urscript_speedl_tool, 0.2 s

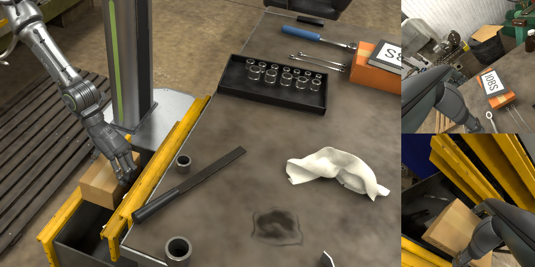R -203 898 799, -16 98 -12, 92 11 -37, 109, tips 17 -8 148, 25 121 149, 5 117 149, -14 116 145, -33 116 126. L 523 306 1136, 0 100 0, -93 0 36, 114, tips 18 13 147, 25 -124 148, 5 -124 149, -15 -125 145, -33 -123 122. Camera 1516, 5 68 73, 100 -7 0

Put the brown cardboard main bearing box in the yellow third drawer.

speedl(in_tool([0.027, 0.074, 0.132, 0.03, -0.03, 0.00]), a=5) # right
rq_move(46) # right
set_thumb([0.000, 0.000, 0.000]) # right
set_index([0.000, 0.000, 0.000]) # right
set_middle([0.000, 0.000, 0.000]) # right
set_ring([0.000, 0.000, 0.000]) # right
set_little([0.000, 0.000, 0.000]) # right
speedl(in_tool([0.000, 0.000, 0.000, 0.00, 0.00, 0.00]), a=5) # left
rq_move(0) # left
set_thumb([0.000, 0.000, 0.000]) # left
set_index([0.000, 0.000, 0.000]) # left
set_middle([0.000, 0.000, 0.000]) # left
set_ring([0.000, 0.000, 0.000]) # left
set_little([0.000, 0.000, 0.000]) # left
